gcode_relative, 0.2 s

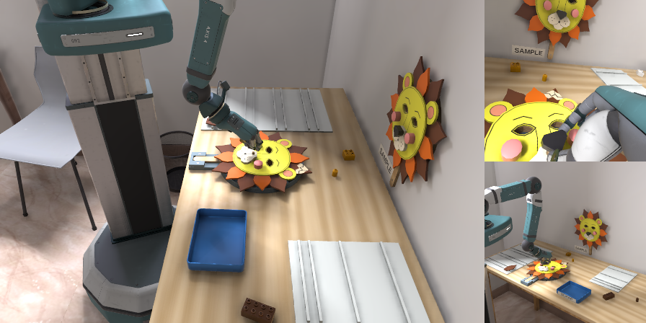R 244 379 81, -21 36 -91, 86 51 0, 15, tips 13 26 124, 16 66 125, 6 46 60. Base. Camera 1035 75 695, -74 25 -62, 32 95 0

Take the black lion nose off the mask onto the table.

G91 G1 X23.2 Y0.7 Z0.0 A-1.2 B0.7 C-3.0 S0.0
